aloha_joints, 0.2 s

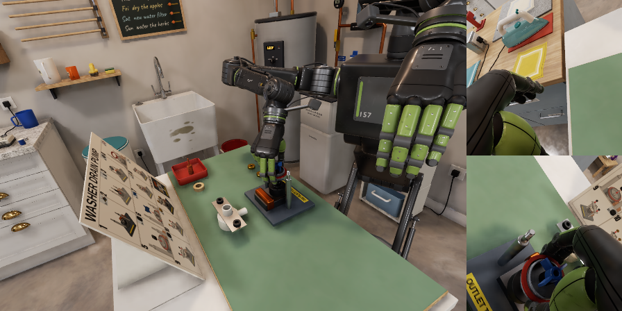R joints 112 56 -104 126 73 -69 68, 439 -173 112, -8 5 -100, 99 12 -7, 42, tips 15 17 124, 24 77 125, 6 72 124, -10 42 56, -22 41 51. L joints 101 24 -59 90 65 -108 55, 526 94 304, 0 0 -100, -100 0 0, 96, tips 15 12 123, 21 -106 124, 4 -106 125, -13 -107 122, -28 -104 102. Torso joints 403. Base. Camera 911 131 496, -62 -61 -49, -64 76 -12
[1.765, 0.411, -1.026, 1.563, 1.132, -1.891, 0.964, 1.00, 0.015, 0.012, 0.123, 0.021, -0.106, 0.124, 0.004, -0.106, 0.125, -0.013, -0.107, 0.122, -0.028, -0.104, 0.102, 1.953, 0.985, -1.822, 2.197, 1.272, -1.200, 1.195, 0.44, 0.015, 0.017, 0.124, 0.024, 0.077, 0.125, 0.006, 0.072, 0.124, -0.010, 0.042, 0.056, -0.022, 0.041, 0.051, 0.403, 0.000, 0.000, 0.000]

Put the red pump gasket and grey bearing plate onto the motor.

[1.764, 0.411, -1.026, 1.563, 1.132, -1.891, 0.964, 1.00, 0.015, 0.012, 0.123, 0.021, -0.106, 0.124, 0.004, -0.106, 0.125, -0.013, -0.107, 0.122, -0.028, -0.104, 0.102, 1.941, 0.986, -1.826, 2.200, 1.256, -1.193, 1.200, 0.29, 0.016, 0.024, 0.123, 0.023, 0.071, 0.124, 0.006, 0.071, 0.124, -0.010, 0.042, 0.057, -0.021, 0.041, 0.052, 0.403, 0.000, 0.000, 0.000]
